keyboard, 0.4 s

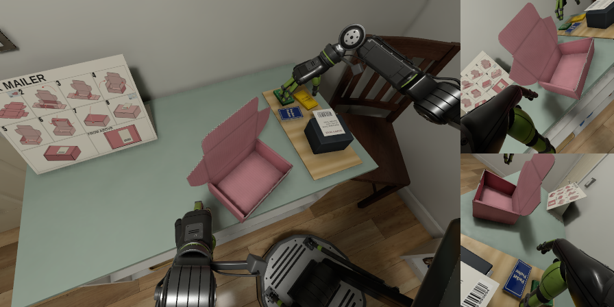R 248 549 549, -1 100 0, -98 -1 -18, 96, tips 15 -12 123, 24 106 124, 6 106 125, -10 40 66, -21 39 60. L -57 535 79, 0 100 0, 16 0 -99, 96, tips 15 13 123, 24 -104 125, 6 -106 126, -10 -40 66, -22 -39 60. Base. Camera 1471, 0 87 49, 100 0 0

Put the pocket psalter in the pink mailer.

R> a1 f31 w2
